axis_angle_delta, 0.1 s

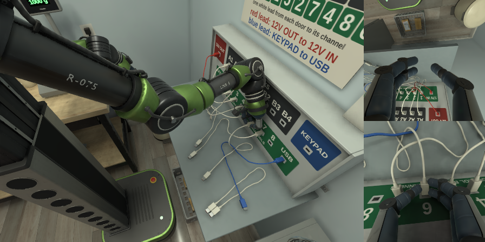R 646 -77 95, 16 7 -98, -4 100 7, 9, tips 0 -13 144, 12 14 146, -12 14 146. L 251 260 165, 37 -8 -93, 21 98 0, 24, tips 0 21 146, 12 -20 146, -12 -20 146. Base. Camera 267 -428 657, 16 62 -76, 95 -30 -5

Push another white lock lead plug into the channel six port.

right position: 1.5 0.0 0.1; rotation: 0.17 -0.98 -0.09 0.4; gripper: 0.0; thumb: 0.0 2.6 -1.4; index: 0.0 -2.3 -1.1; middle: 0.0 -2.3 -1.1
left position: 0.0 0.0 0.0; gripper: 2.4; thumb: 0.0 0.0 0.0; index: 0.0 0.0 0.0; middle: 0.0 0.0 0.0
base: 0.0 0.0 0.0
